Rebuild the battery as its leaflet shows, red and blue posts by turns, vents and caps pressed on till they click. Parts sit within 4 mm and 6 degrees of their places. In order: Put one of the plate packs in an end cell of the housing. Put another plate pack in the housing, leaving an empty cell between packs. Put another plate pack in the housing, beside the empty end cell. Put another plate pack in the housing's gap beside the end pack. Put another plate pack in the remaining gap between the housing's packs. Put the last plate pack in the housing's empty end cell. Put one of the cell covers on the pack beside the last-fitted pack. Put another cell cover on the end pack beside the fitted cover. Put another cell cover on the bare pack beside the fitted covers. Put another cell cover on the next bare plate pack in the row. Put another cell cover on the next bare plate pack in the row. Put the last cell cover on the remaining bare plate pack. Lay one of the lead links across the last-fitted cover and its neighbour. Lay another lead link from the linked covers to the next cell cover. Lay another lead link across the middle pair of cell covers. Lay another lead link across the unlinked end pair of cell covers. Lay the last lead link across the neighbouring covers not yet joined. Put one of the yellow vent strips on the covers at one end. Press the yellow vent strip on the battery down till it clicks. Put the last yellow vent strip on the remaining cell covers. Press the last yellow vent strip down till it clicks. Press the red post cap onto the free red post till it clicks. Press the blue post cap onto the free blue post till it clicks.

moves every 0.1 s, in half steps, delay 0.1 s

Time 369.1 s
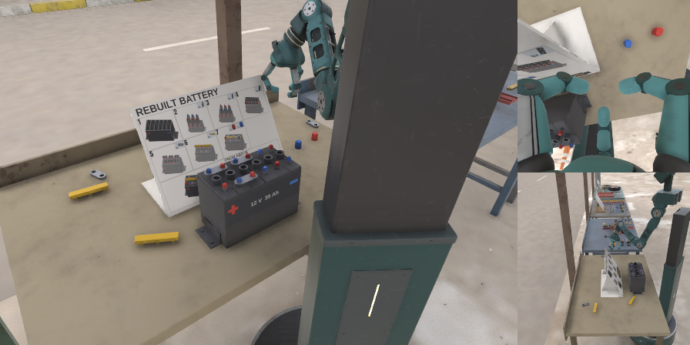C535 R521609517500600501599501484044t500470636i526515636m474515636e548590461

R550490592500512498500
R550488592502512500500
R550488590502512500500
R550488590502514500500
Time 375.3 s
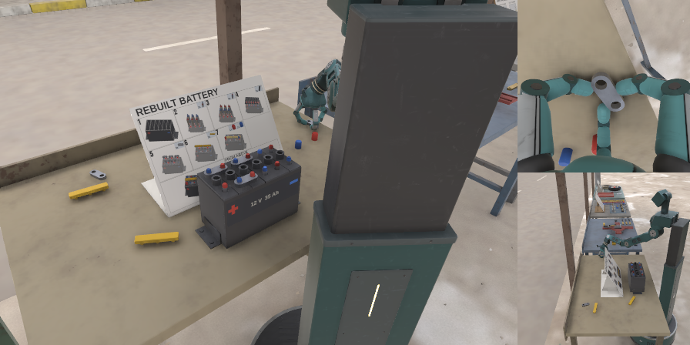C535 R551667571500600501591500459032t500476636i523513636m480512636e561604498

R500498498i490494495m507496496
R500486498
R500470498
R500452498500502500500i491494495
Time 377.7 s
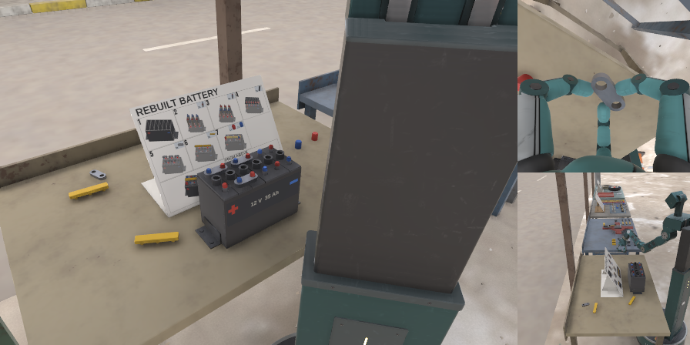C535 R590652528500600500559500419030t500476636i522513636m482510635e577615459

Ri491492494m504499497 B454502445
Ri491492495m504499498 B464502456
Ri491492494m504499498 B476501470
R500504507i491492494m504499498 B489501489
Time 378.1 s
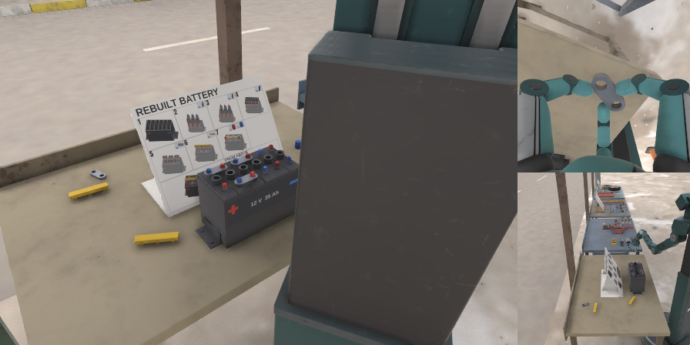C535 R607652502500600501546500411030t500476636i522513636m482510635e584615434

R496504509i491492494m504499498 B492500505
Ri491492494m504499498 B482500518
Ri491492494m504500498 B467500530
Ri491492494m504500498 B455499541
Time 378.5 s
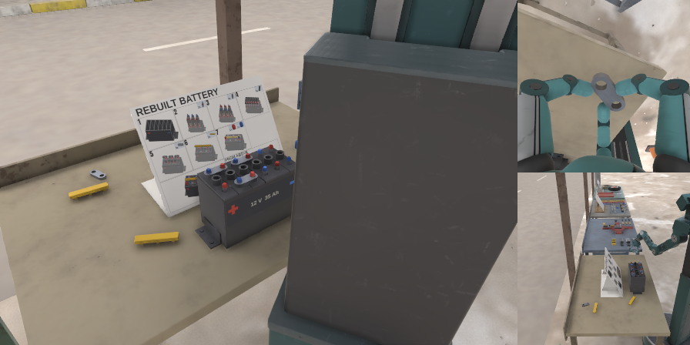C535 R602654500500600499548499412030t500476636i522513636m482510635e582615429

R492488486i491492494m504500498 B446498551
Ri491492494m504500498 B440497556
Ri491492494m504500499 B439497556
Ri491492494m504500499 B442497552
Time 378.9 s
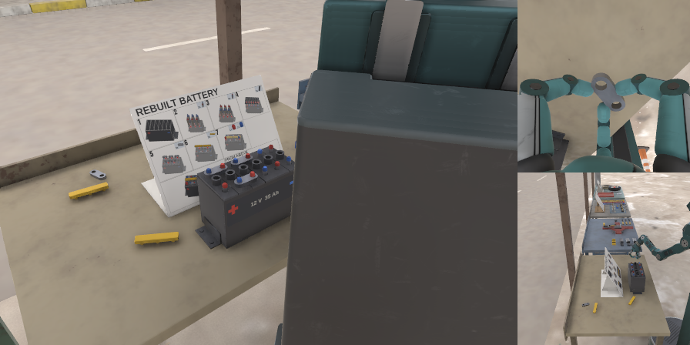C535 R572652483500600500560500420030t500476636i522513636m482511635e565615412

Ri491492494m504500499 B448498546
Ri491492494m504500498 B458498537
R503500503i491491494m504500498 B471499527
Ri491491494m504500498 B486500513
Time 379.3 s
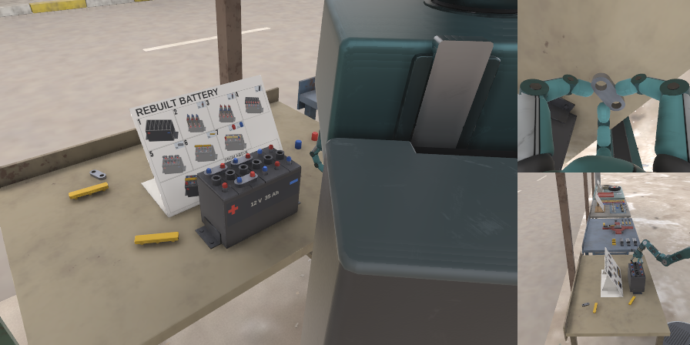C535 R549652465500600501570500429030t500476636i522513636m482510636e550615393

R506504509i491491494m504500498
Ri491491494m504500498
Ri491491494m504500498
Ri492491494m504500498
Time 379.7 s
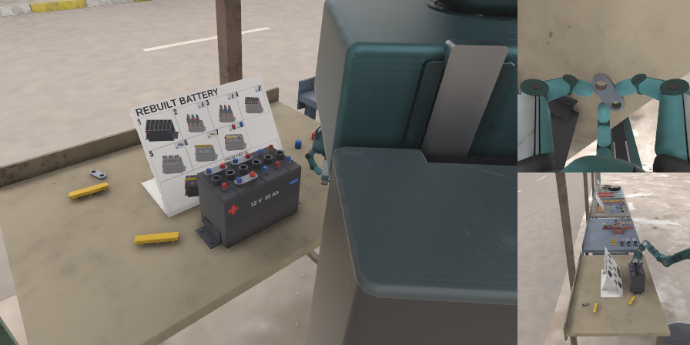C535 R548653464500600500571500430030t500476636i522513636m482510636e548615389

Ri492491494m504501499
Ri492491494m503501499
Ri492491494m503501499
Ri492491494m504501498
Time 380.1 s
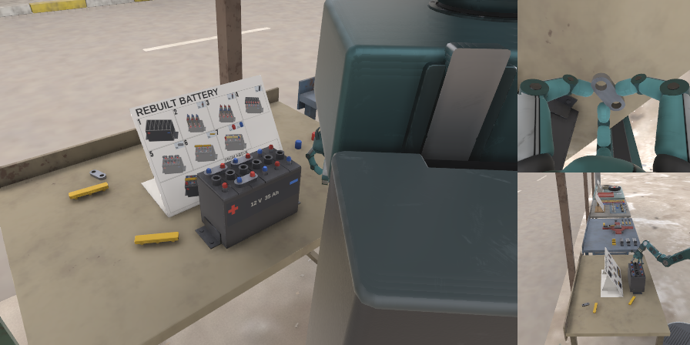C535 R548652464500600500571500429030t500476636i522513636m482511636e548615390

Ri492491494m504501498
Ri492491494m504501498
R500498500500492498500i492491494m504501498
R501502504500482498500i492491494m504501499
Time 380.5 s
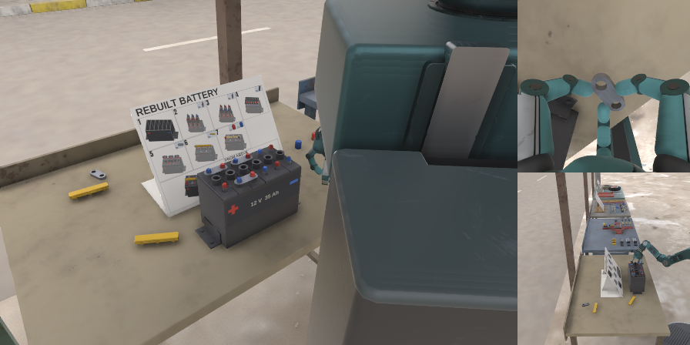C535 R548652464500600500571500430030t500476636i522513636m482511636e548615390

R502504508497468497500i492491494m504501499
R502506508496456493500i492491494m504501499
R501506512498442490500i492491494m504501498
R501508512499428488500i492491494m504501498
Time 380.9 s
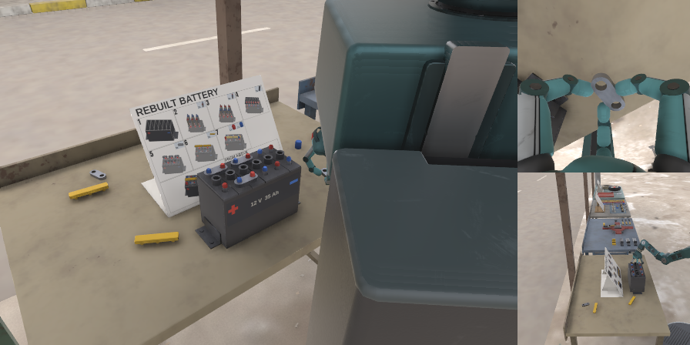C535 R548653465505600499587495452030t500476636i522513636m482511636e549611393

R503508514499422486500i492491494m504501498
R503510514500422484500i492491494m504501498
R504508516504422485500i492491494m504501498
R502508516506422484500i492491494m504501498
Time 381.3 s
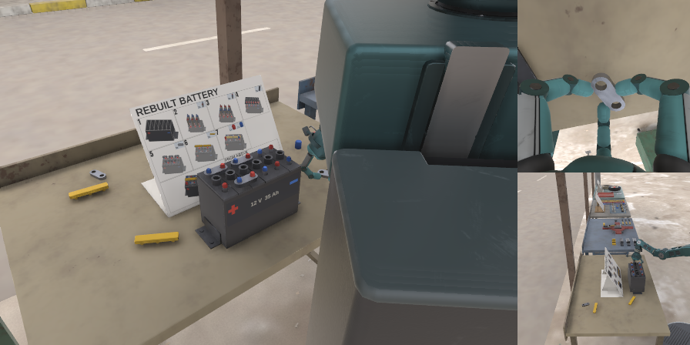C535 R549656468515599505599485506030t500476636i522513636m482511636e548600401

R501506514508422484500i492491494m504501498
R501506514508422484500i492490494m504501499
R502506516511422485500i492490494m504501499
R502506518511422487500i492490494m504501499
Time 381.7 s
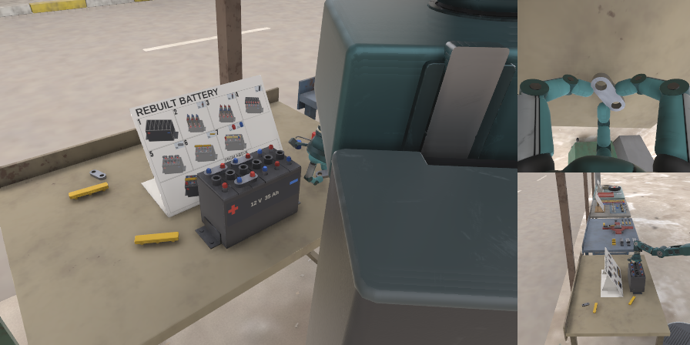C535 R550657472519596521576472558030t500476636i522513636m482511636e545595404

R502504516510424489500i492491494m504501498
R498500517510422491500i492490494m504501498
R496496515508420492500i492490494m504501498
R493494512506420492500i492490494m504501498
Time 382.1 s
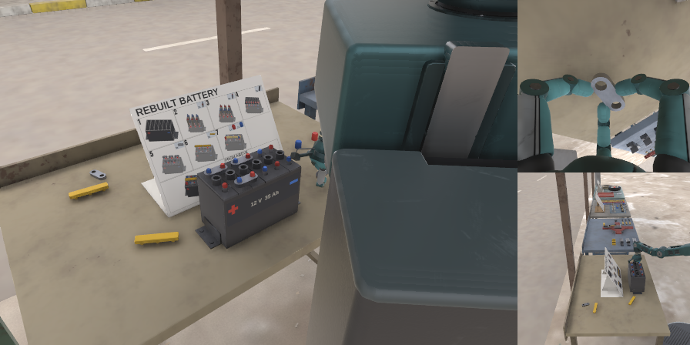C535 R550658476509592537530462587030t500476636i522513636m482511636e544595404

R488486509502422491500i492490494m504501498
R483480504500422492500i492490494m504502498
R484484502499444494500i492490494m504502498
R494494499500476498500i492490494m504502499
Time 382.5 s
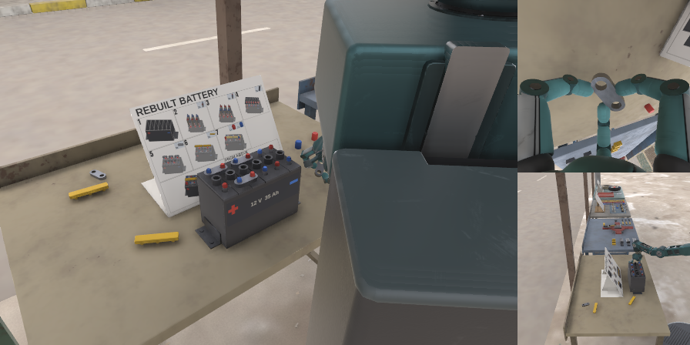C535 R547655478491592539476460589030t500476636i522513636m482511635e543594405

R498498500i492490494m504502499
Ri492490494m504502499
Ri492490494m504502499
R492488500497478497500i492490494m504502499
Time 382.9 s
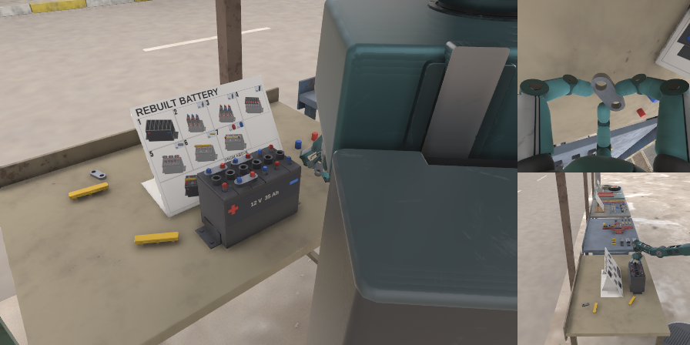C535 R546655478490592538472460587030t500476636i522513636m481511635e542594405

R479472499496446493500i492490494m504502499
R468458497493426489500i492490494m504502498
R464452496491422488500i492490494m504502498
R460446495488422486500i492490494m504502498
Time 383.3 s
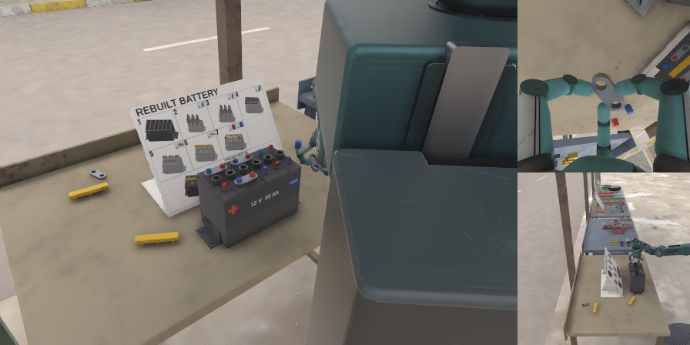C535 R541648477481594529437466570030t500476636i522513636m481511635e540591407

R455440492490422484500i492490494m504502499
R450436489490422484500i492490494m504502499
R450436488492422483500i492490494m504502499
R447434486494422485500i492490494m505502499
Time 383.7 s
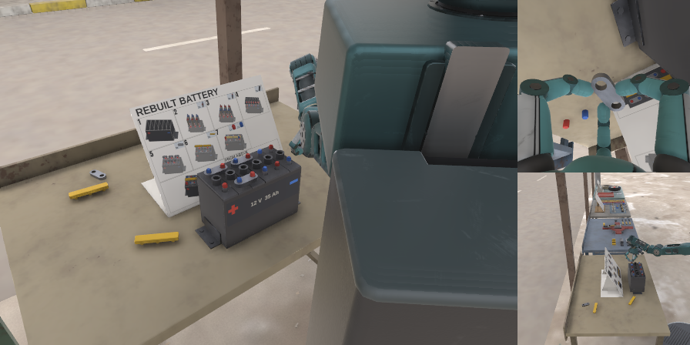C535 R531636475481598510405479525030t500476636i522513636m481511635e532586409

R446436482496422484500i492490494m505502499
R445440476499422486500i492490494m505502498
R444448472499422488500i492490494m505502498
R443458467502422489500i492490494m505502498
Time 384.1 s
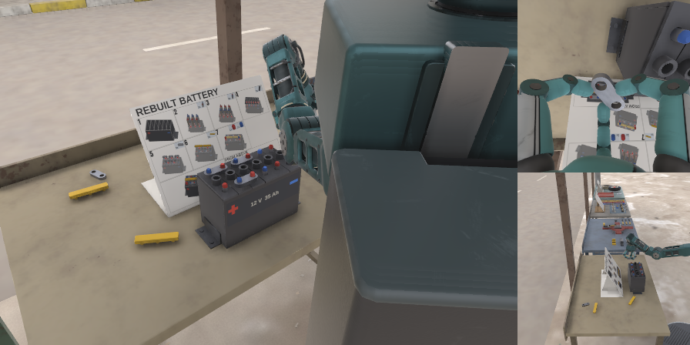C535 R520622471490599499406490468030t500476636i522513636m482511636e522589407

R442468463502422491500i492490494m505502498
R445482458504424491500i492490494m505502498
R451492458504432493500i492490494m505502498
R459498465503444495500i492490494m505502498
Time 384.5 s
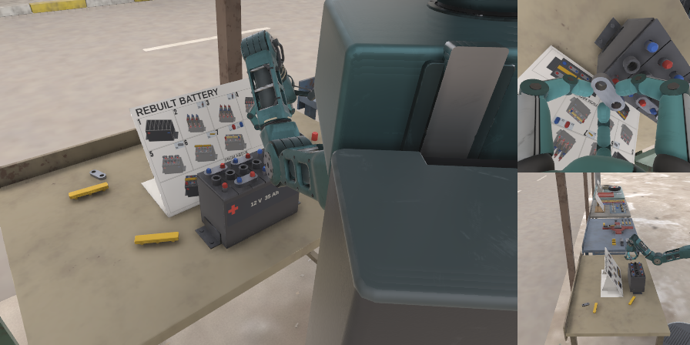C535 R508617463498600499438498422030t500476636i522513636m482511636e515597401

R469500475503460497500i492490494m505502498
R484502485502476500500i492490494m505502498
R495500495i492490494m505502498
Ri492490494m505502498
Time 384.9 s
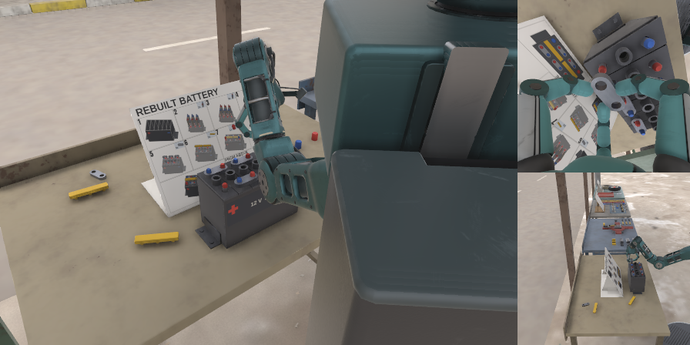C535 R502617458500600501460501408030t500476636i522513636m482511636e512603396

Ri492490494m505502498
Ri492490494m505503498
R500508498i492490494m505503498
R501520498500504502500i492490494m505503498
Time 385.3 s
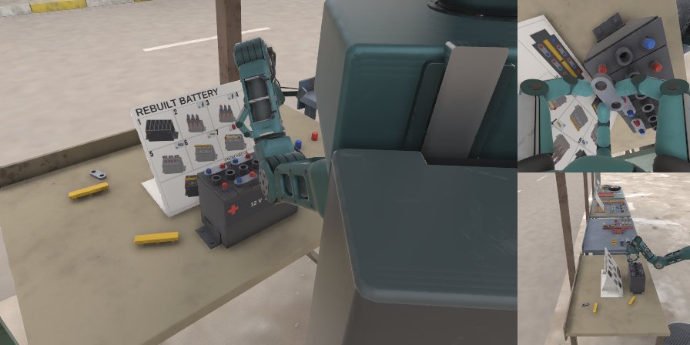C535 R503617458500600500460500409030t500476636i522513636m481511636e512603396

R502524500i492490494m505503498
R504520501500504500500i492490494m505503498
R502518500i492490494m505503498
R500514498i492490494m505503498
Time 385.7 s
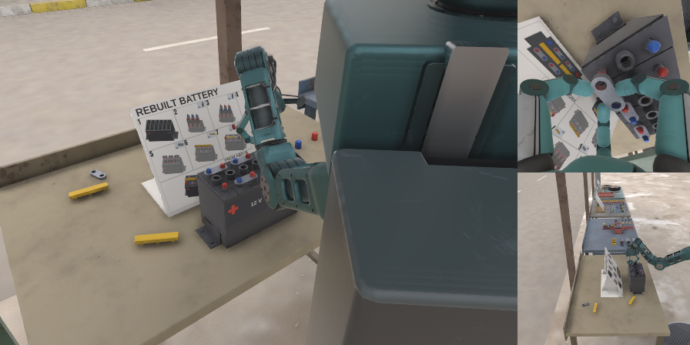C535 R503622458499600500457500410030t500476636i522513636m481511635e513606394

R500514498i492490494m505503499
R500516500i492490494m505503499
R500518500i492490494m505503499
R500518500i492490494m505503498
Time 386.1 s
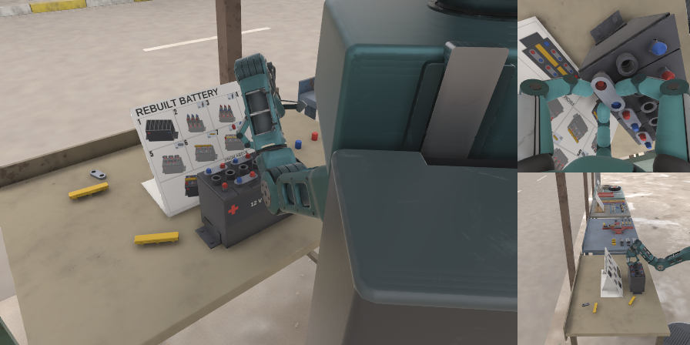C535 R503625458499600500457500410030t500476636i522513636m481511636e513608393

R500514500i492490494m505503498
R500512498i492490494m505503498
R500508498i492490494m505503498
Ri492490494m505503498
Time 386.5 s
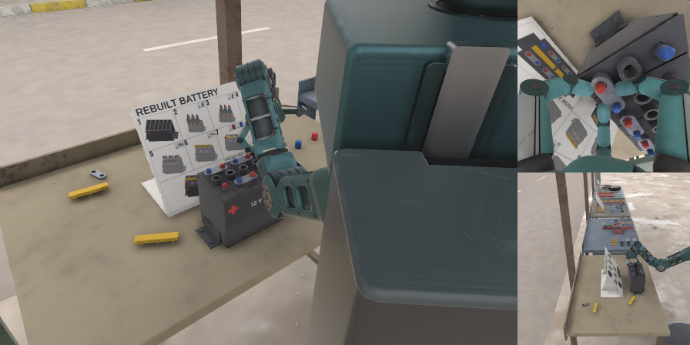C535 R503628458499600500457500410030t500476636i522513636m481511635e514609392

Ri492490494m505503499
Ri492490494m505503499
Rt500503498i492492495m504501499
Rt500501499i497496498m502501500
Rt500499500i500500501m499500500
Ri501500500
Rt500498500i502501500m498501500
Rt500497500i502501500m497501500
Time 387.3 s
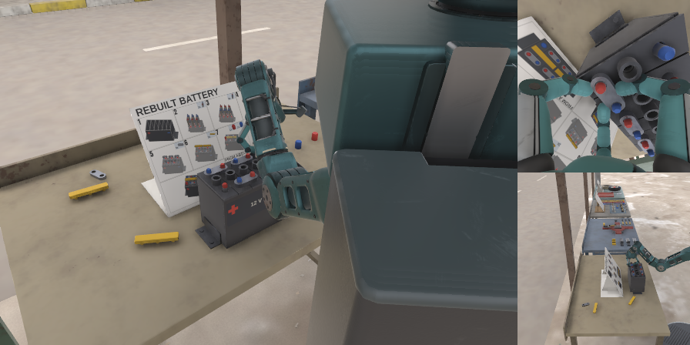C535 R503628458499600500457500410031t500475636i522513636m481511635e514609392

Rt500496500i504502500m496502500
Rt500494501i505503501m494503501
Rt500494501i506503501
Ri506503502
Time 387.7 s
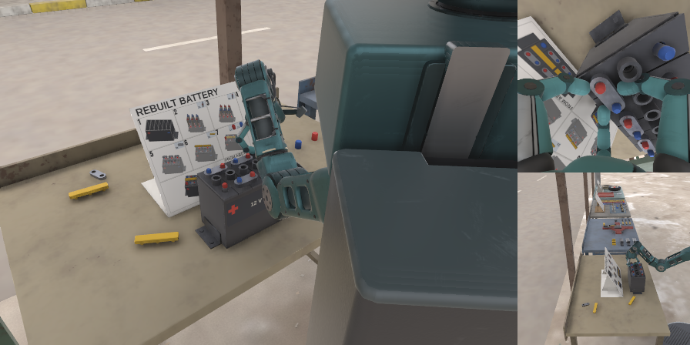C535 R503628458499600500457500410040t500471635i525514635m476514636e514609392

Rt500495502i504502502m498501501
R500494500t500499502i500500501m501500500
R500482500t500503500i495497499m504497498
R500462500t500507498i491495496m508495496
